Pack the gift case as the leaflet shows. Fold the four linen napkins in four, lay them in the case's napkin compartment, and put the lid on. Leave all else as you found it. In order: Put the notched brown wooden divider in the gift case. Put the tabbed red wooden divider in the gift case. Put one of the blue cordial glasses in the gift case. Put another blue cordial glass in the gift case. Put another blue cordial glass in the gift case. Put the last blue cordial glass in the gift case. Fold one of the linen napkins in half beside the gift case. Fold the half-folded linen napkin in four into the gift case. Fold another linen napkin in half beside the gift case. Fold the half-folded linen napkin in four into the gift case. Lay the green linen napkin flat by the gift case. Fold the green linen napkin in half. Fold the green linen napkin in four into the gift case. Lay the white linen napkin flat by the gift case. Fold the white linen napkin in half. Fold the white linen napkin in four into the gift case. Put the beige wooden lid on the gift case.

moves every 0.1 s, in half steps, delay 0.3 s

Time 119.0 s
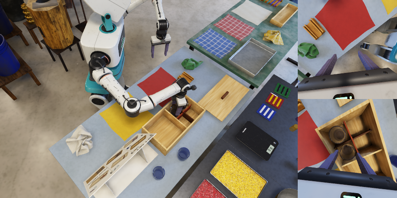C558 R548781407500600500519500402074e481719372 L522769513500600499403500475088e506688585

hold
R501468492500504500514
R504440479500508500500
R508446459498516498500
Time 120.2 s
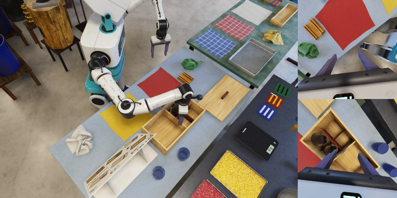C558 R551769380507600497486498401088e474715367 L522769513500600499403500475088e506688585

R509500415497530492500
R509500415497530492500
R509498415497528492500
R509498415497528492500
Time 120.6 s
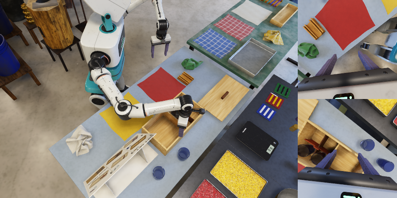C558 R553769361511599494464498407088e471715365 L522769513500600499403500475088e506688585

R509502417497528492500
R508512427497524494500
R506522439497520494500
R504538463498512496500
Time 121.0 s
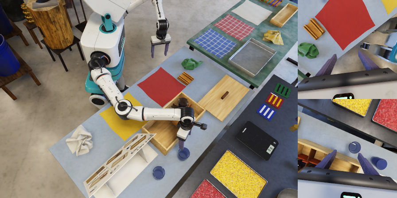C558 R555769342515598490445500416088e472714366 L522769513500600499403500475088e506688585

R502550484
R502546496
R500532500
R500516502
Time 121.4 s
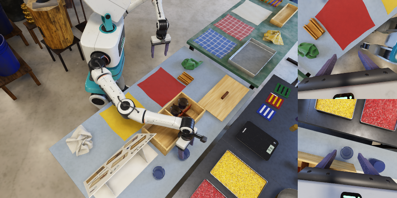C558 R556777334516598487437500422088e475717367 L522769513500600499403500475088e506688585

R498506500
hold
R500500500
hold
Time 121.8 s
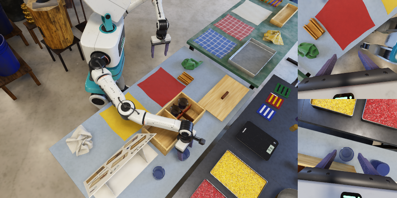C558 R556781334516598487437500422088e474719367 L522769513500600499403500475088e506688585

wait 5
Re498486498
Re500478498
Re498474496
Re500476498
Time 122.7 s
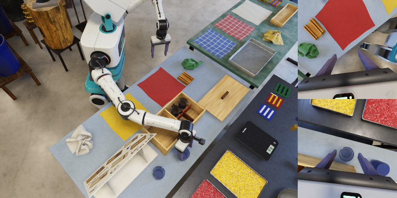C558 R556782334516598487437500422088e474717367 L522769513500600499403500475088e506688585

Re500476500 Le498498500
Re502472504
Re502474504
hold
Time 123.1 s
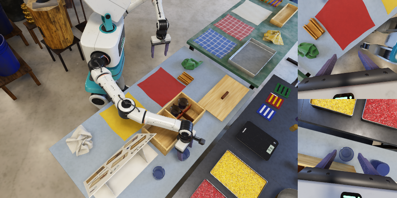C558 R556781334516598487437500422088e474712367 L523769513500600499403500475088e506687585

Re505476506
hold
Re505476508
Re507474509
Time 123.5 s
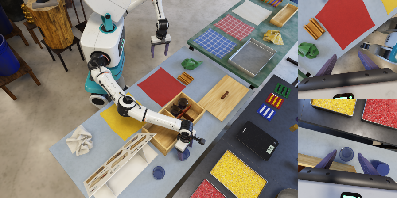C558 R556782334516598487437500422088e475707368 L522769513500600499403500475088e506687585

Re509474511
Re509478511
Re509480511
hold
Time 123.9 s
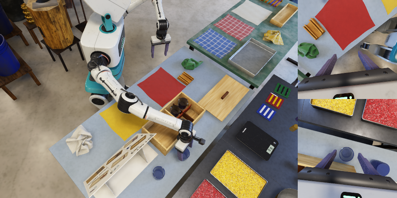C558 R556781334516598487437500422088e476702370 L522769513500600499403500475088e506687585

hold
hold
R500514504500502500500
R503528506
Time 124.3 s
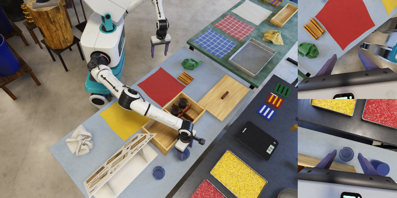C558 R556781334516598487437500422088e477699371 L522769513500600499403500475088e506687585

R503534506e502520498
R502532504e499528494
R500532500e495532492
R498530498
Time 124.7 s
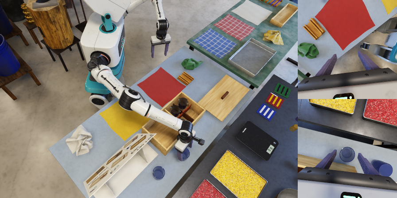C558 R556786335516598487437500423088e478702371 L522769513500600499403500475088e506687585

R500520500
hold
hold
hold
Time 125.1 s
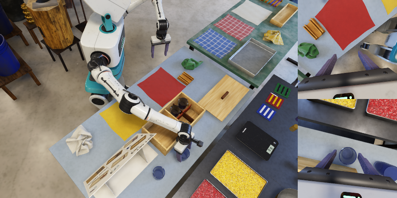C558 R556792334516598487437500423088e478707370 L522769513500600499403500475088e506687585

R500500500500500500495
hold
hold
R500500500500500500495
hold
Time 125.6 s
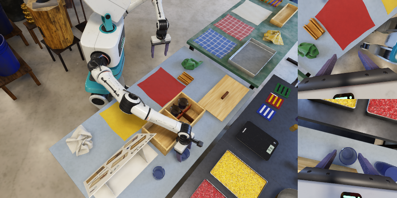C558 R556792335516598487437500423083e478707370 L522769513500600499403500475088e506687585

R500500500500500500495
hold
R500500500500500500495
hold
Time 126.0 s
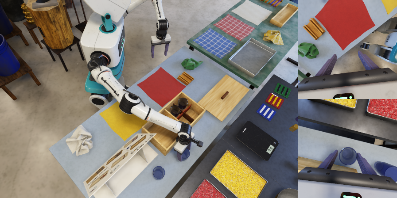C558 R556792335516598487437500423073e478707370 L522769513500600499403500475088e506687585

R500500500500500500495
hold
R500500500500500500495
hold
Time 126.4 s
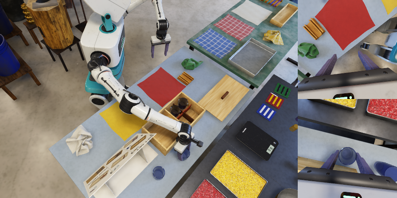C558 R556792335516598487437500423066e478707370 L522769513500600499403500475088e506687585

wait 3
R500486500
R500470500e489496493
R500452502e485496490
R498440500e487488491
R500428500e492476497
R500424500e498468502
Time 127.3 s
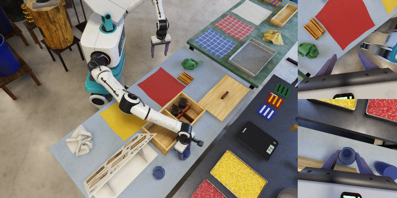C558 R556788335516598487437500423066e476706369 L523769513500600499403500475088e506687585

R500424502
R501426506
R506438516500494500500
R511454531500488500500
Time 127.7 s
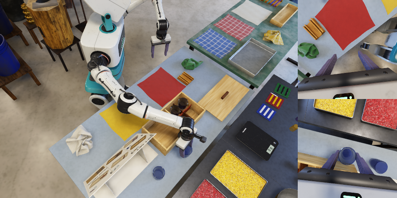C558 R556773335516598487437500423066e475700369 L522769513500600499403500475088e506687585

R517474550500482500500
R521488564500478500500
R523496570500476500500
R524498574500474500500
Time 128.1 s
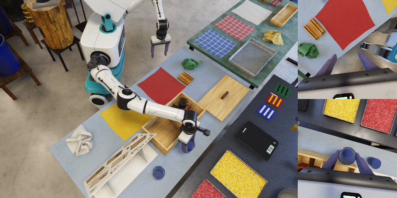C558 R558761340517598488441500419066e475696370 L522769513500600499403500475088e506687585

R524500574500474500500
R524500574500474500500
R524500576502474500500
R524498576502474500500
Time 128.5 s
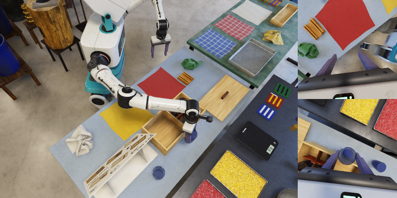C558 R563760355519598491458499409066e476694371 L523769513500600499403500475088e506687585

R524498574500474500500
R524498574500474500500
R524500574500474500500
R522500574502474500500e523492526
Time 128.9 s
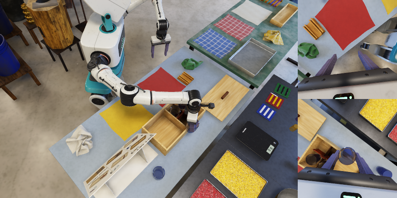C558 R568760371520598495476500403066e480694375 L523769513500600499403500475088e506687585

R522498574502474500500
R524496574500474498500
R524500574500474500500
R523500570500476500500
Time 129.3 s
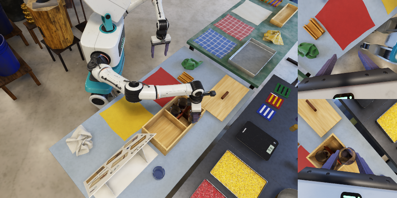C558 R573761388521598499496500400066e485693380 L523769513500600499403500475088e506687585

R516510555500482500500
R510520537500488498500
R506524517
R502522504500498500500
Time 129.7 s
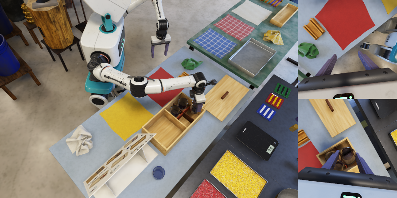C558 R578761403520598503515500401066e491694387 L523769513500600499403500475088e506687585

R500514500
hold
hold
hold
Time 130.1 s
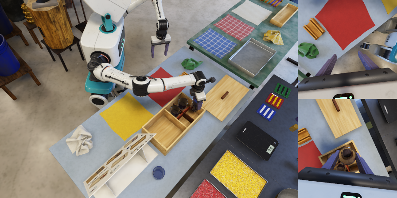C558 R579766407520598504519500402066e492696388 L523769513500600499403500475088e506687585

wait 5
R500500500
R498502500
R498506498
R500508498
R500510500
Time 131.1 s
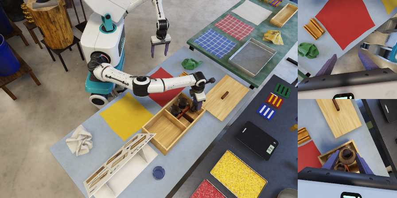C558 R579766407521598504518500402066e492696388 L523769513500600499403500475088e506687585

R498510500
R498510500
R500508500
R500510500
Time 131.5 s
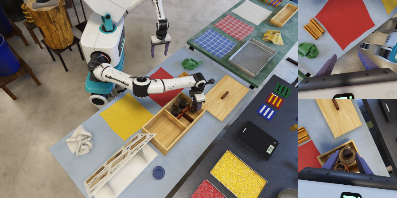C558 R579768406521598504519500402066e492697387 L523769513500600499403500475088e506687585

R500510500
R500510500
R500508500
R500510500
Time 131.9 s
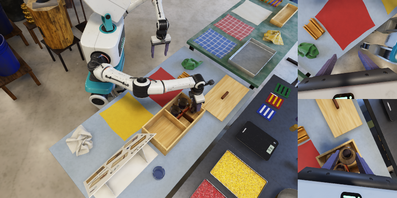C558 R579771406520598504519500402066e492698387 L523769513500600499403500475088e506687585

R500510500
R500510500
R500510500
R498510500
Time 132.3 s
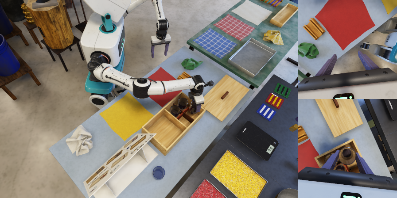C558 R579773406521598504519500402066e492699387 L523769513500600499403500475088e506687585

R498508500
R500508500
R500510500
R500510500
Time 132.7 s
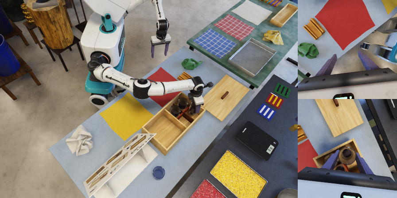C558 R579776406520598504518500402066e492700387 L523769513500600499403500475088e506687585

R500510500
R500510500
R500510500
R500510500
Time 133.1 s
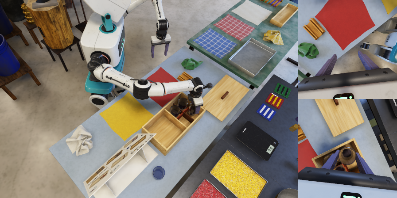C558 R579778406521598504518500402066e492701387 L523769513500600499403500475088e506687585

R500510500
R500510500
R500510502
R500510502
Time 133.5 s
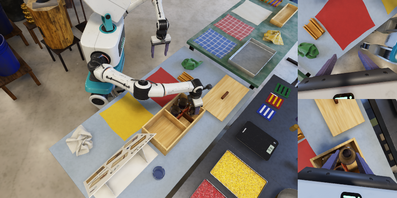C558 R579781406520598504519500402066e493702387 L523769513500600499403500475088e506687585

R500510500
R500510500
R500508500
R500508500
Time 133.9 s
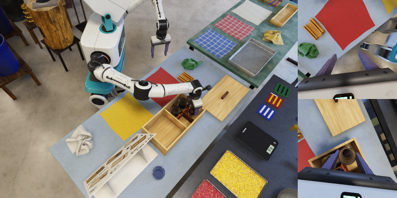C558 R579783407521598504518500402066e493704387 L523769513500600499403500475088e506687585

R500510500
R500510500
R498510500
R498510500
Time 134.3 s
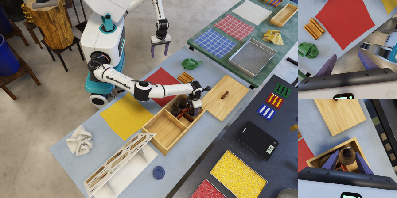C558 R579786406521598504518500402066e493705387 L523769513500600499403500475088e506687585

R500510500
R500508500
R500508500
R500508498
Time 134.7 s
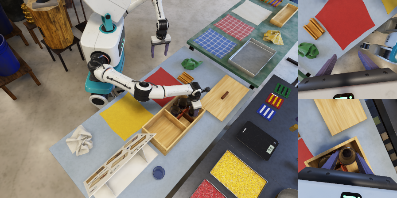C558 R579788406521598504518500402066e494706387 L522769513500600499403500475088e506687585

hold
R500502500
R500500502
hold
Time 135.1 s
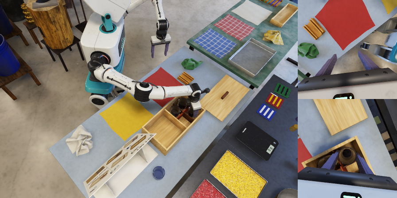C558 R579790406521598504518500402066e494707387 L522769513500600499403500475088e506687585

hold
R500502500500500500510
R500502500500500500508
hold
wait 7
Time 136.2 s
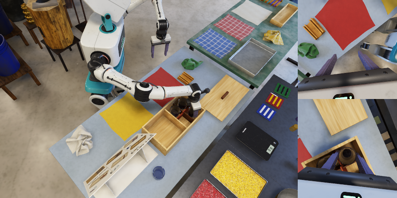C558 R579790406521598504518500402069e494707387 L522769513500600499403500475088e506687585

R500486500
R500470500
R500460500
R500462500
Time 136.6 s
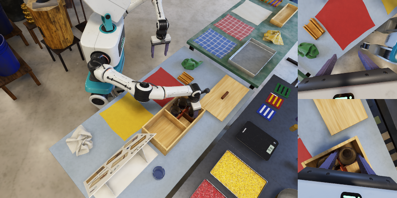C558 R579789406520598504519500402074e494706387 L522769513500600499403500475088e506687585

R500464500
R500466500e498478502
R500478500
hold
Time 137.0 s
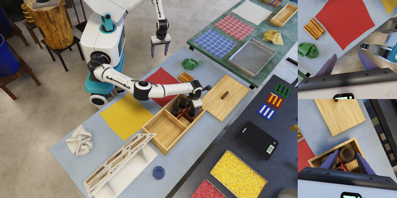C558 R579781406521598503518500402074e493703386 L522769513500600499403500475088e506687585

hold
hold
hold
R499466494500502500515
R496438484502506502500
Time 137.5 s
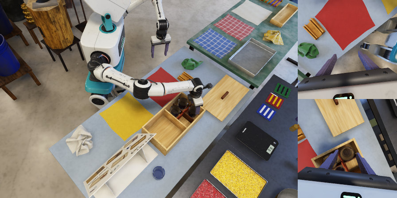C558 R579778406521598503518500402074e493701387 L522769513500600499403500475088e506687585

R486444463502514502500
R476470442500522502500
R470488427500526502500
R466498421500526502500
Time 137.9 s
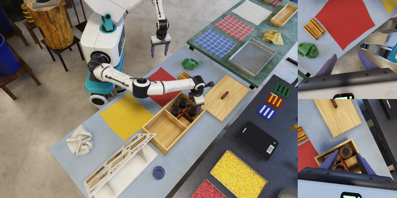C558 R577769403520598503513501401089e490697385 L522769513500600499403500475088e506687585

R465500419500526502500
R465500419500528502500
R465500419500528502500
R463500419500526502500e469494475
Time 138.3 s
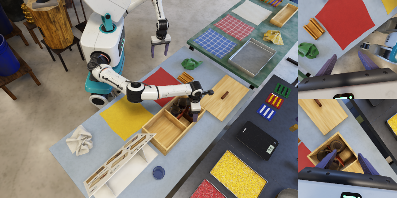C558 R570768386519598500493501400089e483696377 L522769513500600499403500475088e506687585

R463502417498526502500e471498477
R465500419500526502500e476500480
R465502419500528504500e478504484
R463500419500528502500
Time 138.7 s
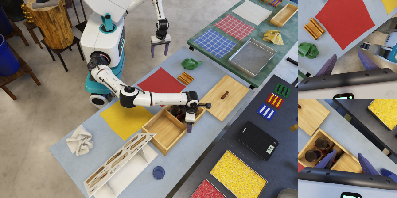C558 R563768368518598496473501404089e476696371 L522769513500600499403500475088e506687585

R464500421500526502500
R462500422498526502500
R456502424498526502500
R452500429500524502500
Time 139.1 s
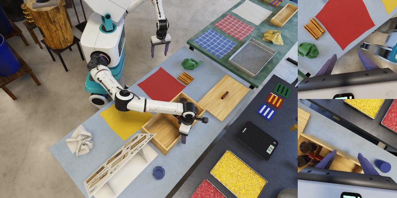C558 R555768350515599493454501411089e471697367 L522769513500600499403500475088e506687585

R447500431500520502500
R443502436500518502500
R439504438500518502500
R439502438500518500500
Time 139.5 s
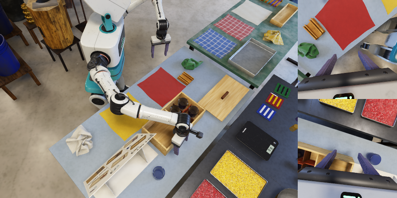C558 R545768334512599491439500421089e465699363 L522769513500600499403500475088e506687585

R439502436500520500500
R439502436500520502500
R439504438500518502500
R442506442500516500500
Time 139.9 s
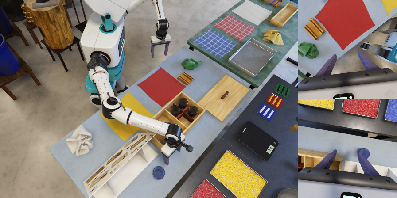C558 R531768320510599490428500430089e456701359 L522769513500600499403500475088e506687585

R455518456500514500500
R473530475
R491534489498504502500
R498530496
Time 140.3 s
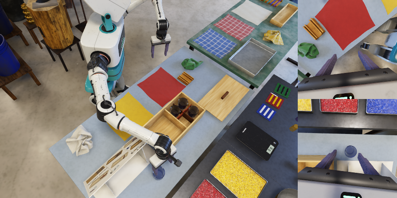C558 R519770308509599489420501440089e451703357 L522769513500600499403500475088e506687585

R500518500500500500500
hold
hold
hold
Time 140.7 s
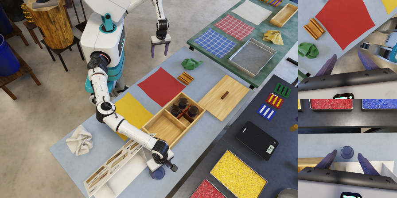C558 R518776307508599489419500441089e451705356 L523769513500600499403500475088e506687585

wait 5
R500510502
R500520502
R500526502
R502526502
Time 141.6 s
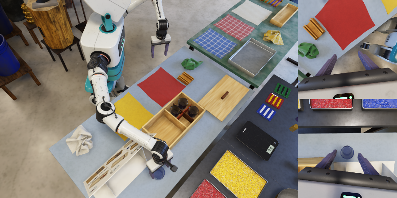C558 R518777307508599489419500441089e451705356 L522769513500600499403500475088e506687585

R502524502
R502522502
R500514502
hold
